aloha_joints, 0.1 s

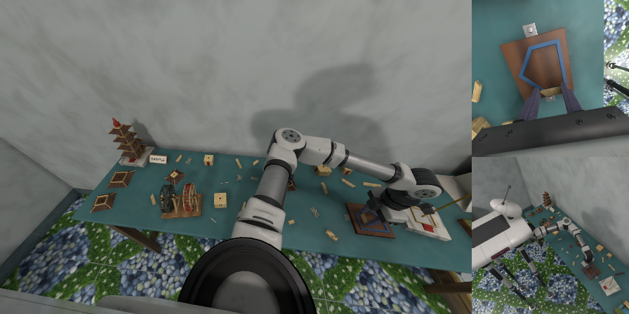R joints 9 90 96 95 90 84 167, 539 -443 52, -1 1 -100, -100 0 1, 41. Torso joints 621. Base. Camera 248 10 632, 67 9 -74, 13 -99 0
[0.151, 1.564, 1.683, 1.655, 1.577, 1.466, 2.906, 0.37, 0.621, 0.000, 0.000, 0.000]

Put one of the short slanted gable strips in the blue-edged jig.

[0.157, 1.557, 1.689, 1.643, 1.584, 1.460, 2.911, 0.35, 0.621, 0.000, 0.000, 0.000]
